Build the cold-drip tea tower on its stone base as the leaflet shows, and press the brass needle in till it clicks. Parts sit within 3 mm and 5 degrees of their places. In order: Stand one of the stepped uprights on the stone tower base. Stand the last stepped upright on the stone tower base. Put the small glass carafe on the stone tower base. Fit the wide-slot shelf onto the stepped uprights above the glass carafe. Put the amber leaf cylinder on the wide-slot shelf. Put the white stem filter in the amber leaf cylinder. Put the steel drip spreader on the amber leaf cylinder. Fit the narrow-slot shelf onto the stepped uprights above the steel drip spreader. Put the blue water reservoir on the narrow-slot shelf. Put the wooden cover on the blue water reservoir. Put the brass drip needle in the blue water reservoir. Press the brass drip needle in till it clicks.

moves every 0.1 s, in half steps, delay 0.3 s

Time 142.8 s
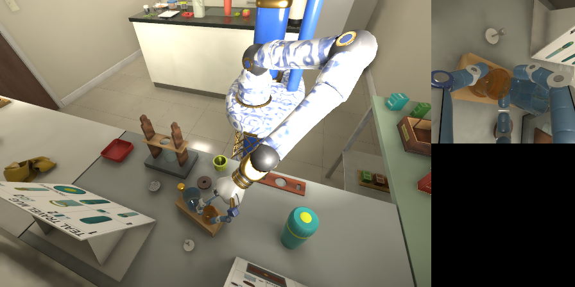C547 R483645316434571477437464569040t500470647i521512645m475516646e579552369

R500482500
R500464502
R500446502
R498432500
R494424499496494501500
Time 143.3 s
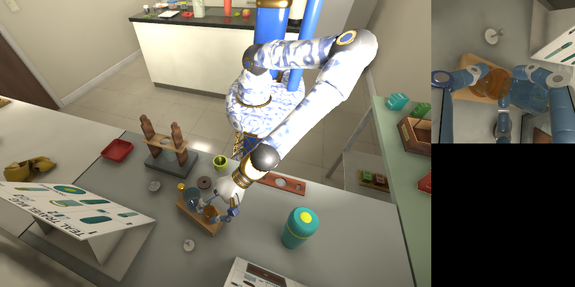C547 R483644316434571477437464569040t500470647i520511644m475516647e579551370

R487418496492488499500
R475418492486480500500
R462426487482474503500
R450436491480470505500
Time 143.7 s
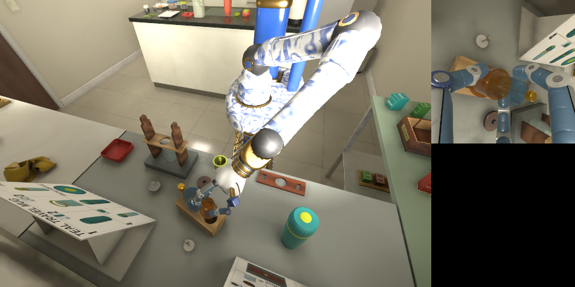C547 R483630316434571475436465569040t500470647i520511644m475516647e579542375

R445442494481470507500
R440444503481468509500m504492498
R434446516483468510500
R426446535486470514500
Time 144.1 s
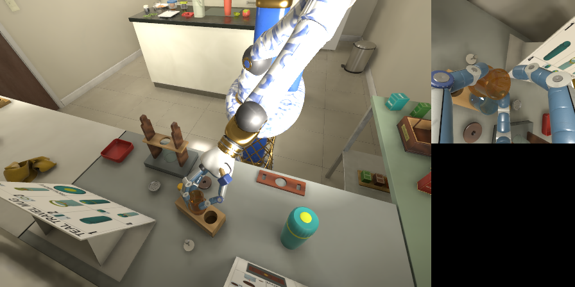C547 R475614314440566455425472559040t500470647i520511644m475516647e560520383

R425454551490474516500
R427462565496478515500
R428472575502484514500e458484544
R433478582506488511500e471488540
